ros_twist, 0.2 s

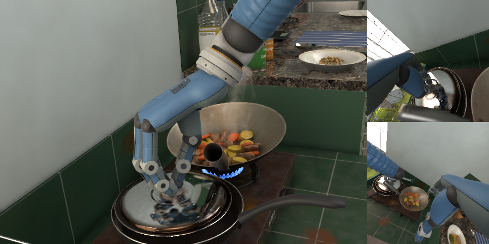R 588 -285 471, 0 0 -100, 100 0 0, 154, tips 26 -17 196, 37 167 199, 7 168 200, -22 168 194. L 844 39 138, -1 13 -99, -78 -62 -8, 0, tips 27 -61 197, 37 -86 200, 7 -87 200, -22 -83 194. Camera 492 677 551, 41 -83 -38, -91 -41 -7

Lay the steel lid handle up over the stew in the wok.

right_twist: {linear: {x: 0.002, y: -0.001, z: -0.001}, angular: {x: 0.00, y: 0.00, z: 0.00}}
right_gripper: {position: 0.154}
right_thumb: {thumb_x: 0.000, thumb_y: 0.000, thumb_z: 0.000}
right_index: {index_x: 0.000, index_y: 0.000, index_z: 0.000}
right_middle: {middle_x: 0.000, middle_y: 0.000, middle_z: 0.000}
right_ring: {ring_x: 0.000, ring_y: 0.000, ring_z: 0.000}
left_twist: {linear: {x: 0.000, y: 0.000, z: 0.000}, angular: {x: 0.00, y: 0.00, z: 0.00}}
left_gripper: {position: 0.000}
left_thumb: {thumb_x: 0.000, thumb_y: 0.000, thumb_z: 0.000}
left_index: {index_x: 0.000, index_y: 0.000, index_z: 0.000}
left_middle: {middle_x: 0.000, middle_y: 0.000, middle_z: 0.000}
left_ring: {ring_x: 0.000, ring_y: 0.000, ring_z: 0.000}
